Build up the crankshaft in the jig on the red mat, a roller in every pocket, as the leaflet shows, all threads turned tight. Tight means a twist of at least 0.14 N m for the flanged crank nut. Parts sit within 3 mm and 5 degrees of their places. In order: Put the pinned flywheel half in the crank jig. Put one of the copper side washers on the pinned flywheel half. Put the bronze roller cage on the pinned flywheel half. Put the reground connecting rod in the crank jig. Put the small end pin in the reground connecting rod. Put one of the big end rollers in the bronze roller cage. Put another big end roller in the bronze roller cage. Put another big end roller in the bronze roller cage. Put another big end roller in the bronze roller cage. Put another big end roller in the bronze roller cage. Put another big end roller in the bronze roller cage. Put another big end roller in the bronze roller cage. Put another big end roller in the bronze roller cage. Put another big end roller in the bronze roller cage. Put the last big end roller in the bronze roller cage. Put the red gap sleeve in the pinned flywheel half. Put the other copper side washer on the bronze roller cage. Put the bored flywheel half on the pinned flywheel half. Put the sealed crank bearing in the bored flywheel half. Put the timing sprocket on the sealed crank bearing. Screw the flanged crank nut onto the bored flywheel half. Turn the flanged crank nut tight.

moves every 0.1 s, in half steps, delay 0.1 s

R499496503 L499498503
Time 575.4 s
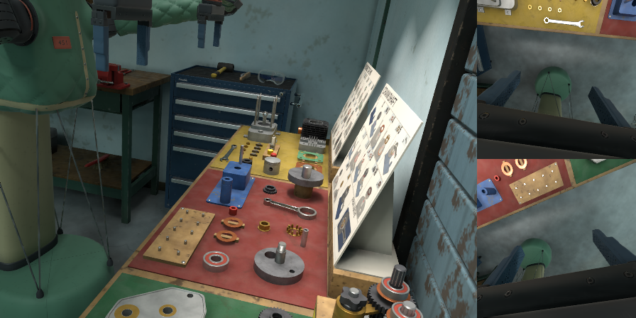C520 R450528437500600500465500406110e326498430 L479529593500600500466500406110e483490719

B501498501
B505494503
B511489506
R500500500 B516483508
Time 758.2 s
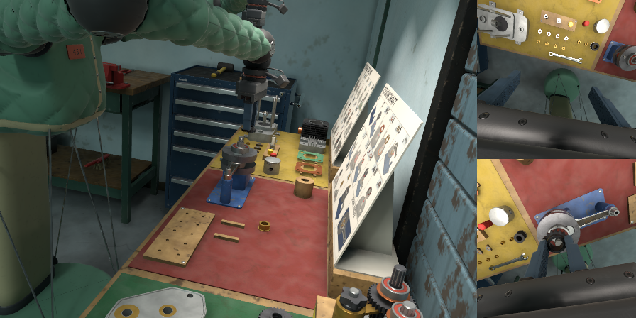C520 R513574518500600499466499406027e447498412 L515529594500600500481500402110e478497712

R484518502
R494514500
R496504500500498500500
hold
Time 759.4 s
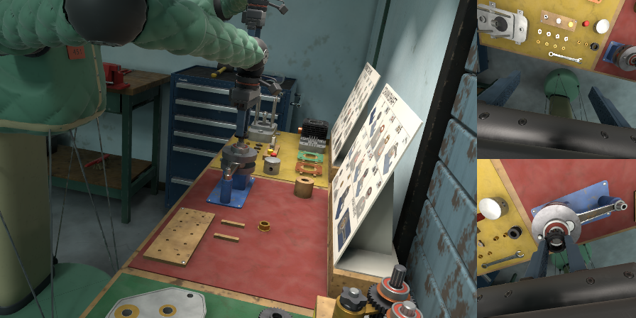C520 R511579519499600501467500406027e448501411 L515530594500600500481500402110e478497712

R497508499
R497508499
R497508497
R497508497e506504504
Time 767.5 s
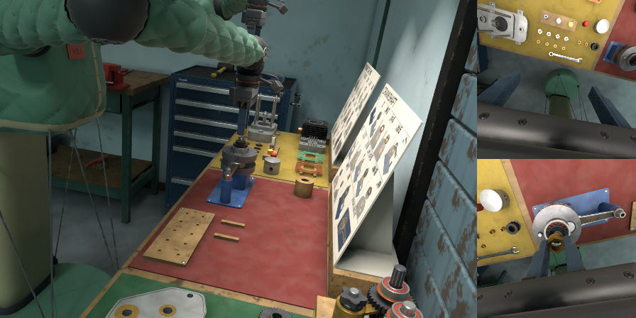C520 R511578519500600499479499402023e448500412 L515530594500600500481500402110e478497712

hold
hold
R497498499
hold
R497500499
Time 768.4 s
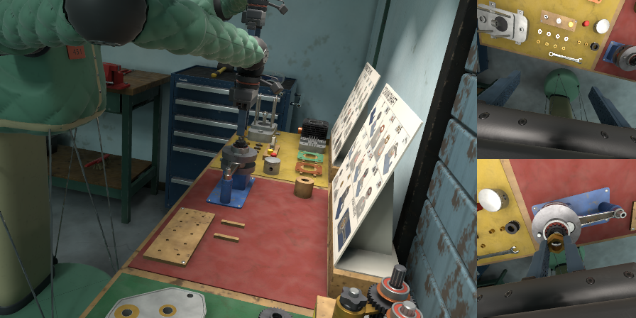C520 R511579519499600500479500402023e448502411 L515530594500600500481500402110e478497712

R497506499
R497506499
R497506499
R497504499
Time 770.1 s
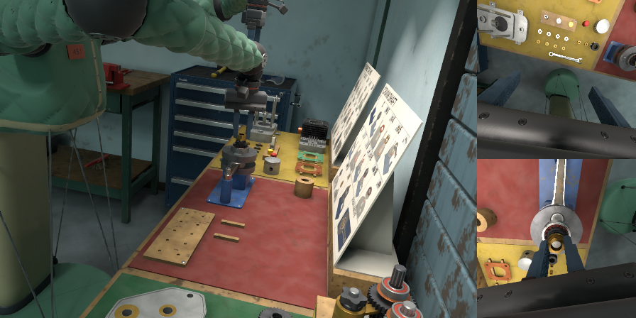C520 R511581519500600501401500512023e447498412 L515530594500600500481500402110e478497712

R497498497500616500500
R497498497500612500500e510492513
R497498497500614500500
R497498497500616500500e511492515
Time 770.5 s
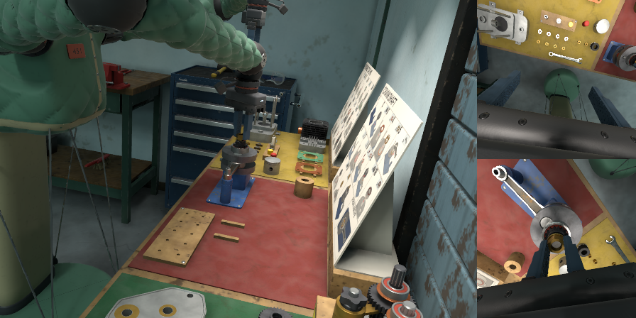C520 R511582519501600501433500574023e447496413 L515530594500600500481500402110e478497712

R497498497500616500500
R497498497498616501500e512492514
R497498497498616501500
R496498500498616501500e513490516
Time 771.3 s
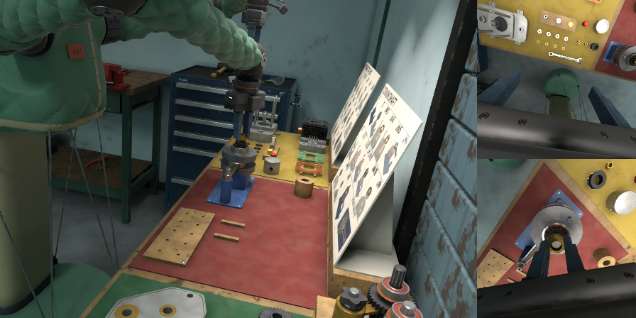C520 R511582519500600499580500560023e448490415 L515530593500600500481500402110e478497712

R497498499500572500512e509496511
R497498499500538500500
R497498499500514500500
hold
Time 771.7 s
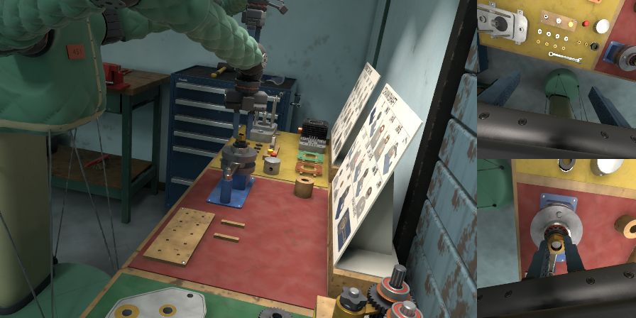C520 R511582519499600499599501512036e448487417 L515529594500600500481500402110e478497712

R497498499500494500500
R497498497500470500500
R497498499500442500500
R497496499500414500500e506516500
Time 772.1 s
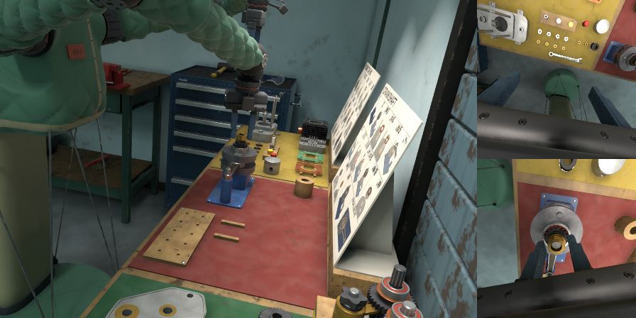C520 R511582519500600499597501526035e448488416 L515530594500600500481500402110e478497712

R497496499500396500500
R497496499499388498500
R497498499500386500500e504524494
R497498497500386500500
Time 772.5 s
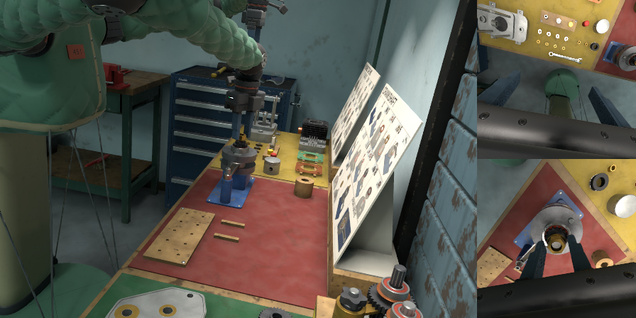C520 R511582519501600498554501584035e448491415 L515530594500600500481500402110e478497712

R497498497500384500500e506524498
R497498499502384499500
R498496501502388499500e506522500
R497500499500386500500
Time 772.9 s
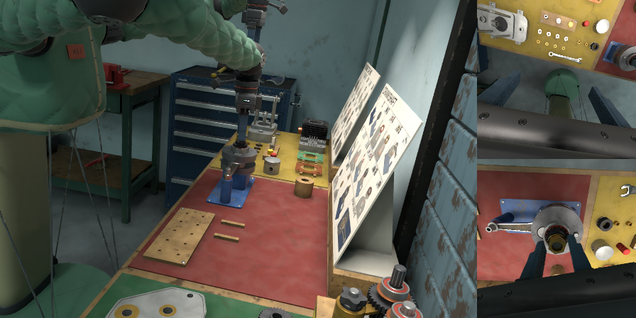C520 R511582519501600500475500597035e448495413 L515529594500600500481500402110e478497712

R497498499500384500500e508520503
R497498499500384500500
R497496499500386500500e504516498
R497498497500384500500
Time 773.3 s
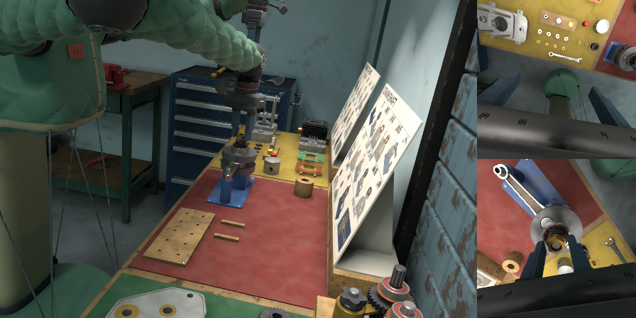C520 R511582519501600501418500557035e448497413 L515530594500600500481500402110e478497712

R497498497500384500500e508520503
R497498499500386500500
R497496499502388499500e509520505
R497498499500386500500
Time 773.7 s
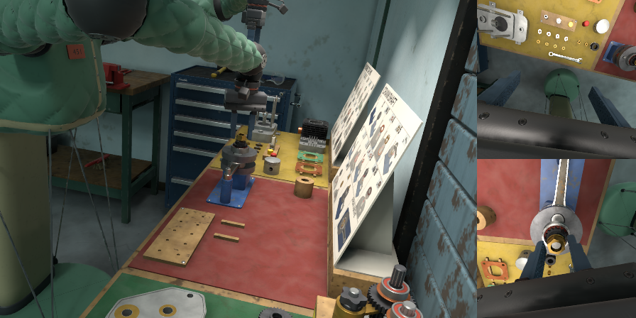C520 R511582519500600501405500468035e447500412 L515529594500600500481500402110e478497712

R497498499500384500500e509516505
R497498499500384500500
R497496499500384500500e509514505
R497498499500384500500
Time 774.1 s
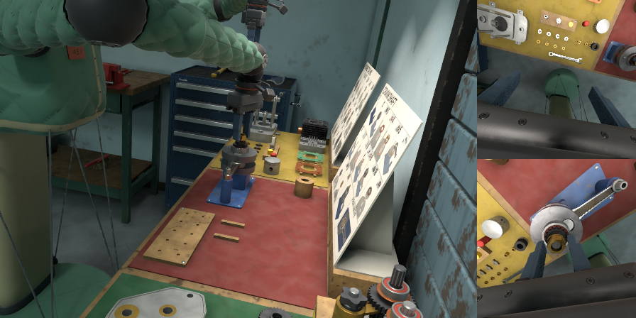C520 R511582519499600501459500409035e448502411 L515530594500600500481500402110e478497712

R497496499500384500500e509512505
R497498497500386500500
R497498499500404500500
R497498499500426500482
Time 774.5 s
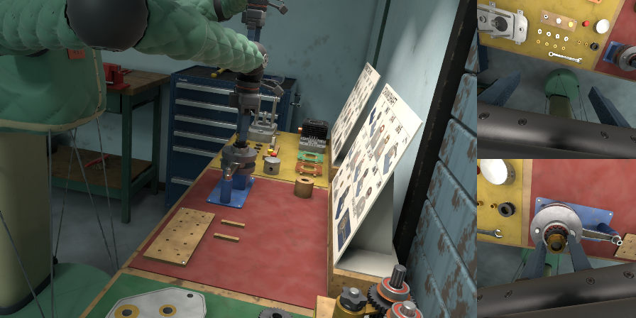C520 R511582519499600500538500408035e448504411 L515530594500600500481500402110e478497712

R497496499500460500500
R497496497500484500500
R497498499
hold
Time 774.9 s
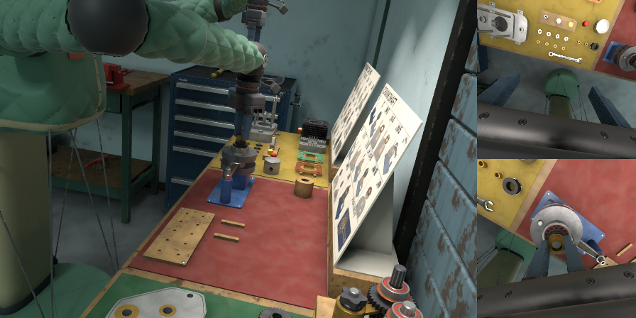C520 R511582519499600500560501420024e448505411 L515530594500600500481500402110e478497712

R497498499500502500493
R497498499500500500504
R497498499500500500500e508500508
hold
hold
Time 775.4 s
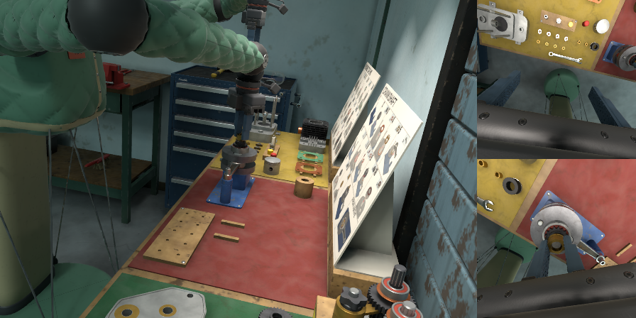C520 R511582519499600500560501420023e448504412 L515529594500600500481500402110e478497712

hold
R497498499500526500500
R497498499500556500500
R497498499500586500500e503498503
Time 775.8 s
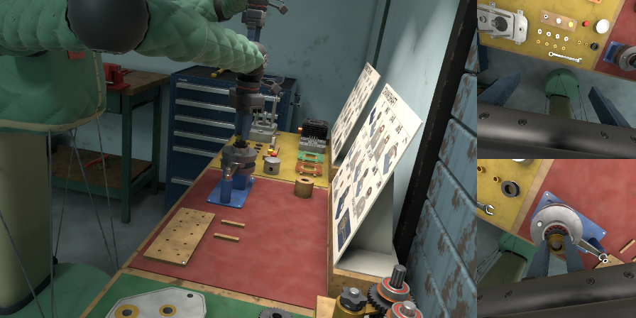C520 R511582519498600500544501410023e448504411 L515530594500600500481500402110e478497712

R497498499500604500500
R497498499500612500500
R497498499500616500500e503498503
R497498499500616500500
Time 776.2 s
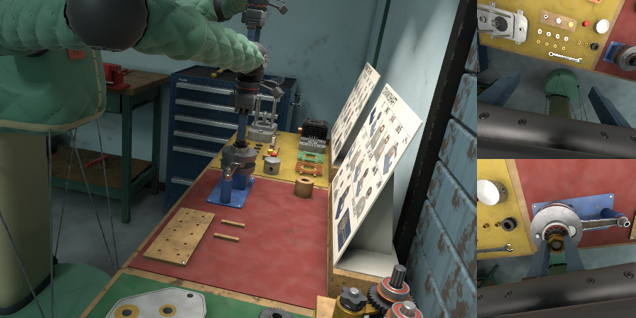C520 R511582519499600501480501402023e448503411 L515530594500600500481500402110e478497712

R497498499500616500500e505494507
R497498499500614500500
R497498499500616500500e504494505
R497498499500616500500
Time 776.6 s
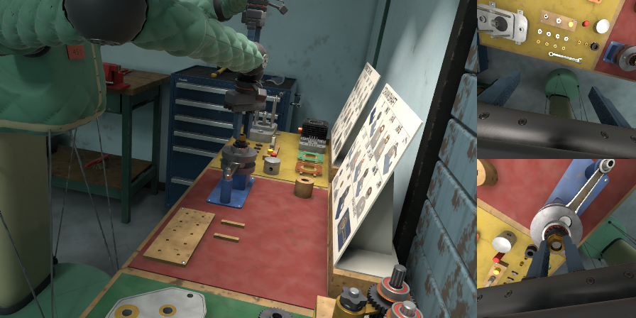C520 R511582519500600502414501449023e447501412 L515530594500600500481500402110e478497712

R497498499500616500500e508494510
R497498499500616500500
R497498499500616500500e509494511
R497498497500616500500
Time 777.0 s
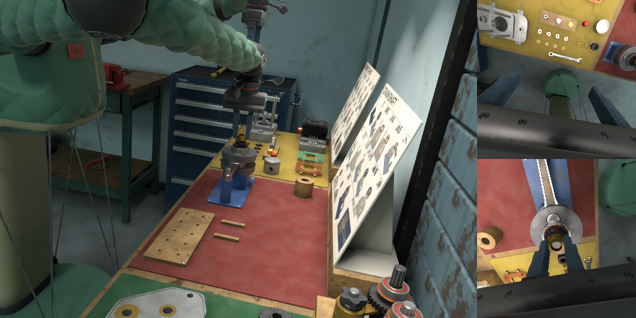C520 R511582519501600502408500538023e447498412 L515530594500600500481500402110e478497712

R497498497500614500500e506490510
R497498497498614501500
R497498499498616501500
R497498499500618500500e512494514
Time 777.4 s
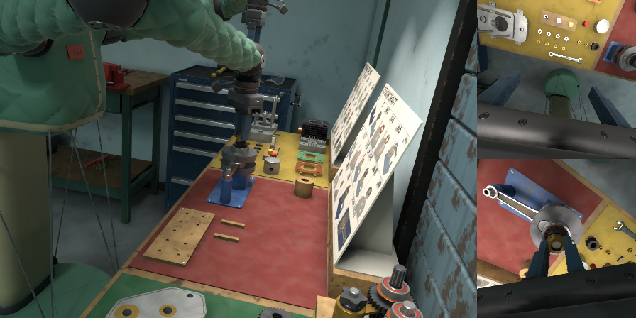C520 R511582519501600500456500590023e447495413 L515530594500600500481500402110e478497712

R497498497500614500500
R497498497500614500500e510488513
R497498497498616501500
R497498499498616501500
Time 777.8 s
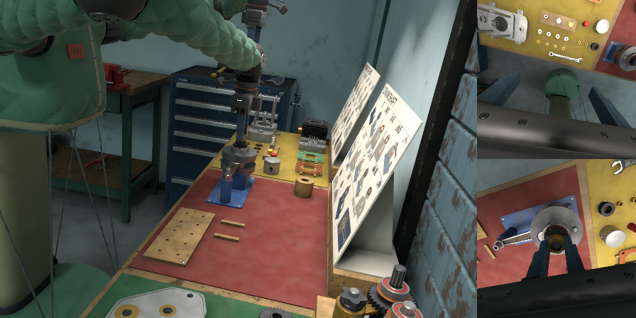C520 R511582519501600499544500590023e448491415 L515529594500600500481500402110e478497712

R497498499500618500500e510492513
R497498497500616500500
R497498497500598500500
R497498497500576500512e509494511
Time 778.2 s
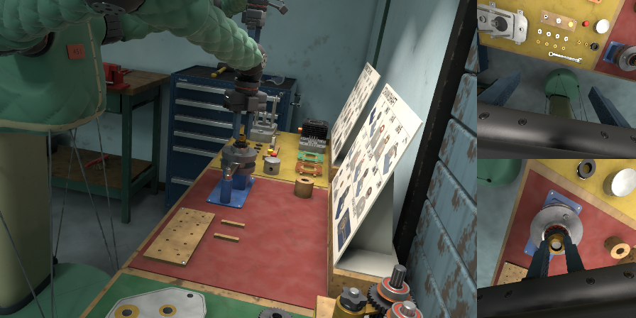C520 R511582519500600499595500532023e448489416 L515530594500600500481500402110e478497712

R497498499500544500500
R497498499500518500500
hold
R497496499500496500500
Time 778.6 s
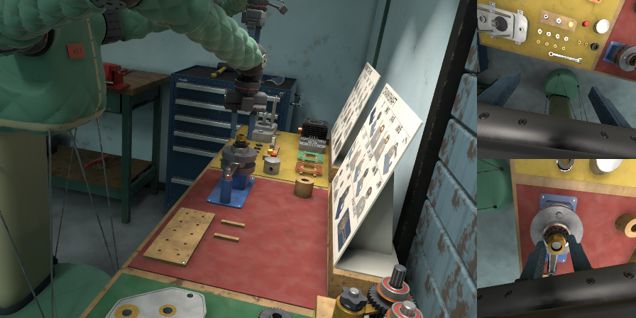C520 R511582519500600499599500512035e448487416 L515530594500600500481500402110e478497712

R497496499500476500500
R497498499500450500500
R497498499500420500500
R497498499500398500500e506520500
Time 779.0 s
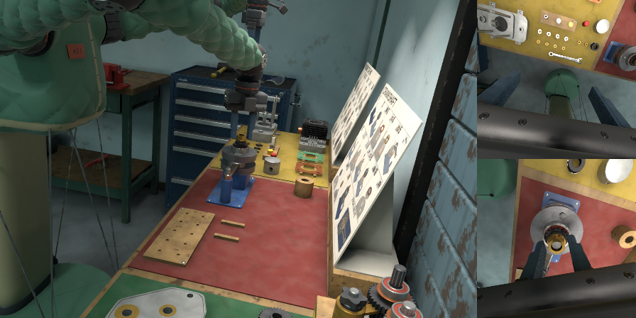C520 R511582519500600499594501535035e448488416 L515530594500600500481500402110e478497712

R497498497499388498500
R497498497499386498500
R497496499500384500500e506524498
R497498499500384500500
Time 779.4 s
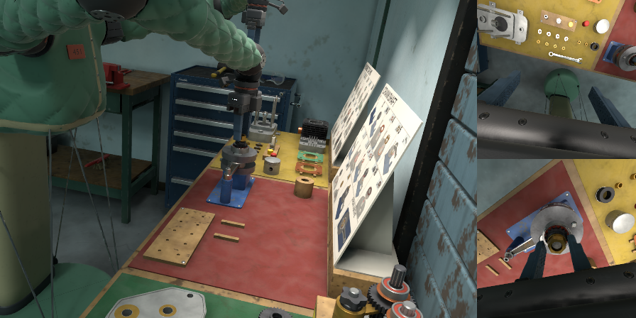C520 R511582519501600499531501595035e448492414 L515529594500600500481500402110e478497712

R497496499500384500500e506522500
R497498499500384500500
R497498499500384500500e507520501
R497500499500384500500
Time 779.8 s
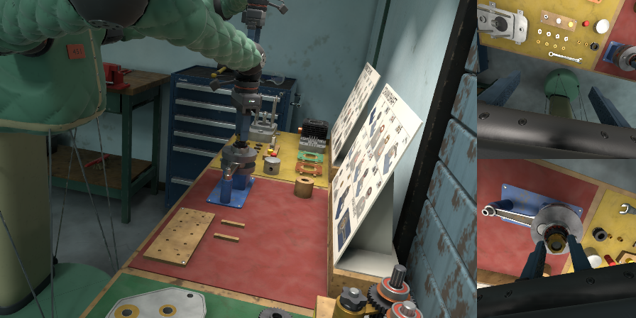C520 R511582519501600500460501592035e448495413 L515529594500600500481500402110e478497712

R497496499500384500500e504516498
R497496499500382500500
R497496499500384500500
R497498499501386502500e507520501
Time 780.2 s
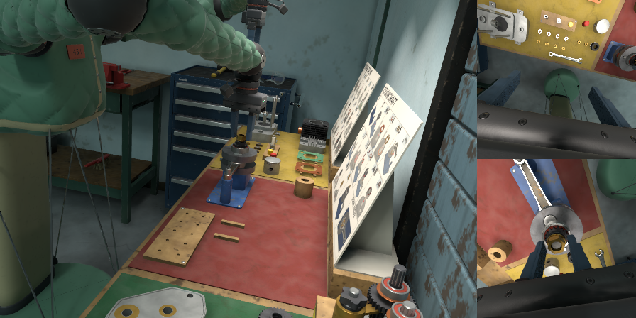C520 R511582519501600501405501532035e447497412 L515530594500600500481500402110e478497712

R497498499501386502500
R497498499500384500500e508516503
R497498499502386499500
R497498497500386500500e508518503
